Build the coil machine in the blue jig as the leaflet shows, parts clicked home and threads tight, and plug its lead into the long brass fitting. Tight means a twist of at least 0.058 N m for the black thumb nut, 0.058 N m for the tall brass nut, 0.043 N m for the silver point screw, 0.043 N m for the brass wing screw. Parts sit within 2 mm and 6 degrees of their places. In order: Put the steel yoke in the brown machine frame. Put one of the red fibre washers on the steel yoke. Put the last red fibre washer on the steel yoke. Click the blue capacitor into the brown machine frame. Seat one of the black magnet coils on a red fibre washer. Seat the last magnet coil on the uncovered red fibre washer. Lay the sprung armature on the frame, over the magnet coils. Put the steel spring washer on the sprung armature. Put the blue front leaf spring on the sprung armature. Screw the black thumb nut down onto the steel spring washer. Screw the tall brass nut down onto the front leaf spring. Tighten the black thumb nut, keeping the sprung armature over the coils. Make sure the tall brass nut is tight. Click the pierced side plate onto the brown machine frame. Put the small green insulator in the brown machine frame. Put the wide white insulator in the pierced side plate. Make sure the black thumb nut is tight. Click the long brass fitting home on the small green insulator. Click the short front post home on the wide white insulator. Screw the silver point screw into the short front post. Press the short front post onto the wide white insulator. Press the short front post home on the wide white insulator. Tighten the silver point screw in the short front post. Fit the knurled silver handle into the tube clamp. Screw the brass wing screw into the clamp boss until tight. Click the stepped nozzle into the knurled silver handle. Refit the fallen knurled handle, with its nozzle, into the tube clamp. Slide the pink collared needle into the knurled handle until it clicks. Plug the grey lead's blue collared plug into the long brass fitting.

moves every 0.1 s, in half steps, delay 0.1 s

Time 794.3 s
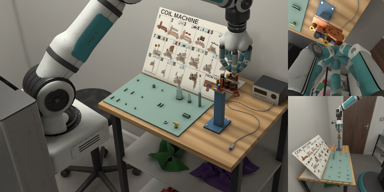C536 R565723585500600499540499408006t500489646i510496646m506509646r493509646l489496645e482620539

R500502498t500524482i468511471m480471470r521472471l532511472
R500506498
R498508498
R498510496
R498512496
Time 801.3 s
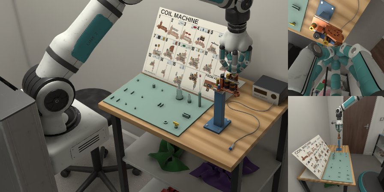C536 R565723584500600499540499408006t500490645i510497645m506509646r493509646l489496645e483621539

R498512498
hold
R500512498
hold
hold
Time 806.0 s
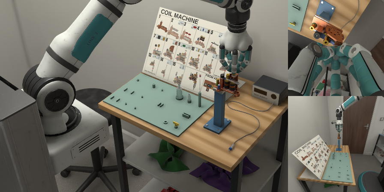C536 R565723585500600499540499408006t500490645i510497645m506509646r493509646l489496645e483621539

R500506498
R500510498
R498512498
R498514498
R500516498
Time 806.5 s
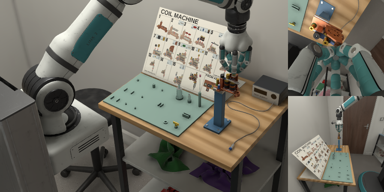C536 R565723584500600499540499408006t500490645i510497645m505509646r493509646l489496645e483621539

R500520498
R500522498
R498522498i468511471
hold
hold
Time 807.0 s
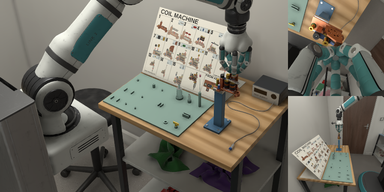C536 R565724584501600499540499408006t500490645i510497645m505509646r493509646l489496645e483621539

R500518500
R500512498
R500508498
R498504498
hold
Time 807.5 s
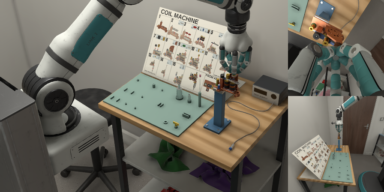C536 R565724584500600499540499408006t500489645i510497645m505509646r493509646l489496645e483621539

hold
R498504498502526500500
R498504498502546500500
R498504498500536500500
hold
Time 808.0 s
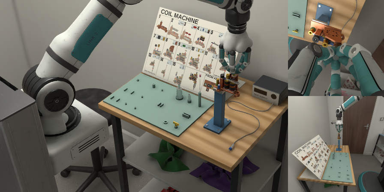C536 R565724584500600500521500402006t500489645i510497645m506509646r493509646l489496645e483621539

hold
hold
R500504498500522500500
R500504498500540500500
R498504498500530500500
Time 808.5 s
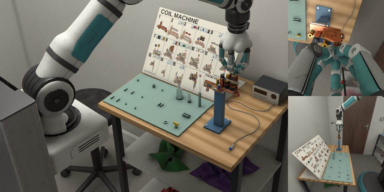C536 R565723584500600499508499400006t500489645i510497645m506509646r493509646l489496645e483621539

R498504498500512500500
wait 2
Rt500519487i474509479m484477479r517477479l526509480
Rt500507496i490503494m494491494r506491494l510503494
Rt500499500i499500500m500499500r500500501l500500501
Ri501500500m500500499r500500499l499500500
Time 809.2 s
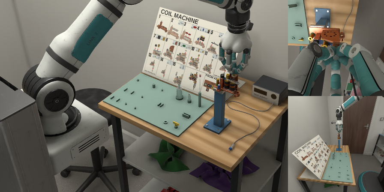C536 R565723584500600499499499400007t500489645i510497645m506510646r493510646l489496645e483621539

Rm500500499r500500499
Rt500500499i500500499m500500499r500500499l500500499
Rt500497499i502499499m501502499r499502499l498499499
Ri503499499m502502499r498502499
Rt500497500m502502500l498499500
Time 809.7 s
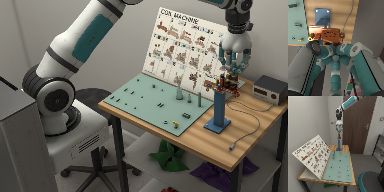C536 R565724585500600499499499400013t500486645i513496645m507512645r491512646l486495645e483621539

Rt500499500
Rt500499501i502500501r499501501
Rt500499501i502499501m501501501r500501501l499500501
Rt500498501m502501501l498500501
Rt500499501
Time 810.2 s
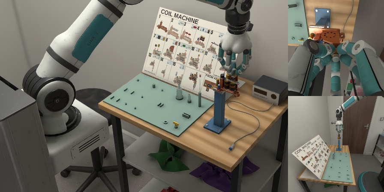C536 R565724584500600499499499400018t500483646i516495646m509514646r489514646l484495646e483621539

hold
Ri501500501
R498488496
R498470496
R498456494
R496450494
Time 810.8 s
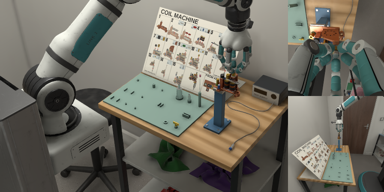C536 R565719584500600499499499400019t500483647i517494647m510514646r489514646l483495646e481619538

R496462496
hold
R498496498
hold
hold
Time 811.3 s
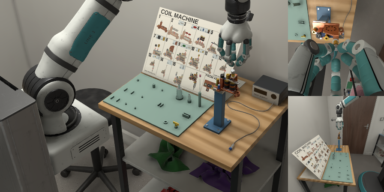C536 R564714584500600499499499400019t500483647i517494647m510514646r490514646l483495646e480617538

Rt500495502i506498503m503504502r497504502l493498503
Rt500476506i530490507m514519506r486519506l469490508
Rt500452506i558481503m528539506r472539506l442481504
Rt500443501i577475488m532544502r468544502l418473484
Rt500453495i562480482m530541495r470541495l433478477
Rt500470493m519526493r481526493
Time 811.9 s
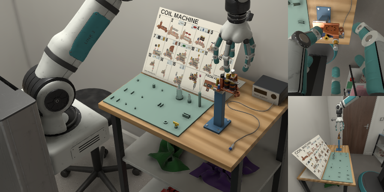C536 R564714584500600499499499400118t500430653i581473649m539553653r461553653l416473648e480617538

Ri516495490
Ri511497491r496506497l493498494
Rt500501500i509497492r499502499l496499496
R500496498500498500500t500505499m498498499r502498499
R500492498500494500500t500509500m496495500r504495500
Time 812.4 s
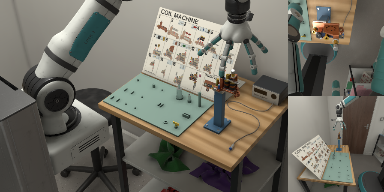C536 R564714584500600499499499400158t500410647i611464631m553572647r448572647l388464630e480617538

R500494498502488500500t500510500m494493500r505493500
R500500498502484498500t500510500m494492500r506492500
R500504498500480498500t500508500m494491500r506491500
R498504500500476498500t500506499m494491499r506491499
R498504500500474498500t500505500m494492500r506491500
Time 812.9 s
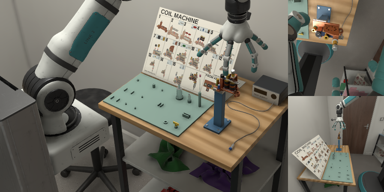C536 R565714584501600499511499401136t500424647i613463629m544562647r455562647l387464629e480617538

R500506500500472498500t500505500m494492500r506491500
R500506498500470498500t500507500m494491500r507491500
R500506498502468500500t500508500m493491500r507491500
R498506498502468500500t500508500m493491500r507491500
R500506498502468498500t500508500m493491500r507491500
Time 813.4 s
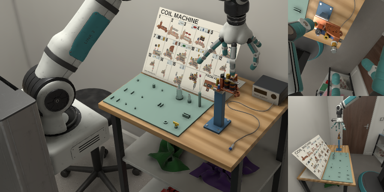C536 R565716584502600500540500408105t500435647i613463629m534547647r466547647l387464629e480617538

R500506500502470498500t500508500m493491500r507490500
R500506500502470498500t500508500m493490498r507490497
R498506498500472498500t500508500m493490494r507490493
R498504498500474498500t500509500m493490490r507491490
R500504498502478498500t500511499m494491488r506492489
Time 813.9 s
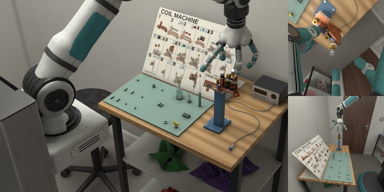C536 R565718584504600502563499423073t500447647i613463629m524533643r477532642l387464629e480617537

R500506498502480500500t500511495m494492491r506492492
R498504498500484500500t500511491m494492495r506492496
R498504498500488500500t500511489m494491499r506492499
R498504498500492500500t500511491m494491500r506491500
R500506496500494500500t500511495m497496500r503495500
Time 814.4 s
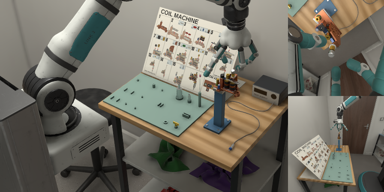C536 R565720585504600503575499434040t500465637i613463629m514520633r486520633l387464629e480618537

R500504498t500508497m497496499r503496499
Rt500506499
Rt500505499
Rt500505500
Rt500505500
